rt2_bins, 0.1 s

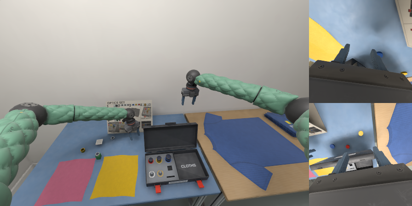R 880 -231 354, 0 0 -100, 12 -99 0, 69. L 776 176 93, -19 -16 -97, 69 -72 -1, 60. Base. Camera 157 2 835, 83 2 -56, 2 -100 0

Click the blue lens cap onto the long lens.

0 128 128 128 128 128 128 95 134 121 126 126 130 114 110 128 128 128
